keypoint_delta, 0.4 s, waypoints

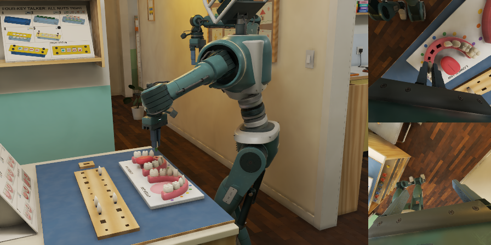R 65 206 2034, 0 100 0, 36 0 93, 110. L -126 483 1489, 0 100 1, -55 0 -83, 12. Base. Camera 1371, -1 26 97, 100 2 0

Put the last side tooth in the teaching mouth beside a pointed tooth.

R500500500 L500516500503499506498499498 B500500500
